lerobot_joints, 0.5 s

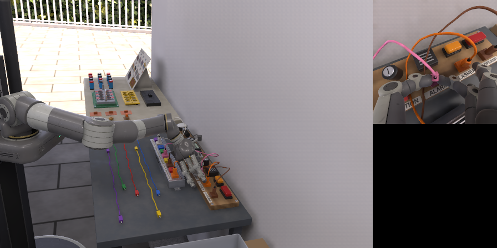R joints 21 90 77 93 72 -82 19, 765 251 48, 64 0 -77, -1 -100 0, 7, tips 0 -16 156, 30 96 175, 0 14 160, -30 96 175. Torso joints 770. Base. Camera 910 -1108 863, -15 91 -39, 98 19 6
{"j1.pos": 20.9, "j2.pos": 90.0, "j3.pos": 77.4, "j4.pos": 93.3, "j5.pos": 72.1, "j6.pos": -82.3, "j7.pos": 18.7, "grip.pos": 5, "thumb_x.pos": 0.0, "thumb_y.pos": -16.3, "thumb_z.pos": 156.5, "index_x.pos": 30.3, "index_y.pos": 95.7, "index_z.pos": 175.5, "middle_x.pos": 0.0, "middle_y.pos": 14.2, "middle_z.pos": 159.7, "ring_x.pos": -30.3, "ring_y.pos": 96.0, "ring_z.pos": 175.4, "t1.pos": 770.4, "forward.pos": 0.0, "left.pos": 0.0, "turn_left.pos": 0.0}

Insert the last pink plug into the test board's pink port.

{"j1.pos": 21.0, "j2.pos": 90.0, "j3.pos": 77.4, "j4.pos": 93.4, "j5.pos": 72.0, "j6.pos": -82.1, "j7.pos": 18.8, "grip.pos": 19, "thumb_x.pos": 0.0, "thumb_y.pos": -26.8, "thumb_z.pos": 158.2, "index_x.pos": 30.3, "index_y.pos": 125.1, "index_z.pos": 156.9, "middle_x.pos": 0.0, "middle_y.pos": 24.6, "middle_z.pos": 160.3, "ring_x.pos": -30.3, "ring_y.pos": 123.9, "ring_z.pos": 157.5, "t1.pos": 770.6, "forward.pos": -0.1, "left.pos": 0.0, "turn_left.pos": 0.0}
